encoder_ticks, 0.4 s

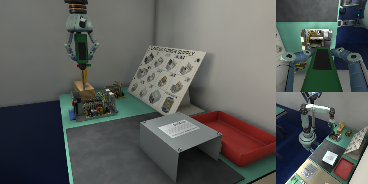R joints -35 -5 102 -8 73 -114, 334 197 242, 0 -2 -100, -87 49 -1, 40, tips 0 -28 145, 25 16 145, -23 13 145. Torso joints 93. Base. Camera 247 -522 330, 39 87 -31, 91 -41 1
1651,1987,3208,1952,2884,751,40,0,-28,145,25,16,145,-23,13,145,93,0,0,2048

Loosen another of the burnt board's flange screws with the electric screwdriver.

1724,1964,3308,1958,2802,688,25,0,1,131,-10,-6,122,11,-6,123,93,0,0,2048
